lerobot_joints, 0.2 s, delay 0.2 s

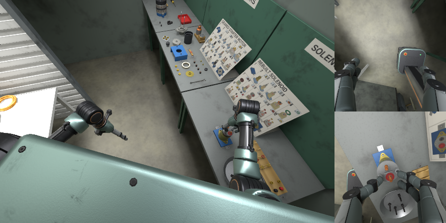R joints 13 -1 85 -8 -96 74, 496 -257 943, 4 -12 -99, 26 -96 12, 30, tips 0 -24 146, 12 23 146, -12 23 147. L joints -27 44 123 38 -88 113, 292 360 979, 0 0 -100, 0 -100 0, 126, tips 0 75 145, 12 -74 147, -12 -74 147. Torso joints 915. Base. Camera 114 18 1660, 49 12 -86, 25 -97 0
{"right_j1.pos": 13.1, "right_j2.pos": -1.1, "right_j3.pos": 85.3, "right_j4.pos": -7.9, "right_j5.pos": -96.2, "right_j6.pos": 74.0, "right_grip.pos": 24, "right_thumb_x.pos": 0.0, "right_thumb_y.pos": -24.2, "right_thumb_z.pos": 145.6, "right_index_x.pos": 11.5, "right_index_y.pos": 23.2, "right_index_z.pos": 146.3, "right_middle_x.pos": -11.5, "right_middle_y.pos": 23.3, "right_middle_z.pos": 146.7, "left_j1.pos": -26.7, "left_j2.pos": 44.2, "left_j3.pos": 123.2, "left_j4.pos": 38.4, "left_j5.pos": -88.4, "left_j6.pos": 112.6, "left_grip.pos": 100, "left_thumb_x.pos": 0.0, "left_thumb_y.pos": 75.1, "left_thumb_z.pos": 145.4, "left_index_x.pos": 11.5, "left_index_y.pos": -74.1, "left_index_z.pos": 146.5, "left_middle_x.pos": -11.5, "left_middle_y.pos": -74.1, "left_middle_z.pos": 146.5, "t1.pos": 915.1, "forward.pos": 0.0, "left.pos": 0.0, "turn_left.pos": 0.0}

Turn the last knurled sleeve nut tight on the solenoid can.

{"right_j1.pos": 14.1, "right_j2.pos": -1.2, "right_j3.pos": 82.7, "right_j4.pos": -7.3, "right_j5.pos": -101.1, "right_j6.pos": 126.7, "right_grip.pos": 28, "right_thumb_x.pos": 0.0, "right_thumb_y.pos": -28.6, "right_thumb_z.pos": 147.1, "right_index_x.pos": 11.5, "right_index_y.pos": 23.4, "right_index_z.pos": 146.3, "right_middle_x.pos": -11.5, "right_middle_y.pos": 23.1, "right_middle_z.pos": 146.6, "left_j1.pos": -26.4, "left_j2.pos": 43.9, "left_j3.pos": 123.1, "left_j4.pos": 38.3, "left_j5.pos": -88.8, "left_j6.pos": 112.4, "left_grip.pos": 100, "left_thumb_x.pos": 0.0, "left_thumb_y.pos": 75.2, "left_thumb_z.pos": 145.4, "left_index_x.pos": 11.5, "left_index_y.pos": -74.1, "left_index_z.pos": 146.5, "left_middle_x.pos": -11.5, "left_middle_y.pos": -74.1, "left_middle_z.pos": 146.5, "t1.pos": 914.7, "forward.pos": -0.1, "left.pos": 0.0, "turn_left.pos": 0.0}
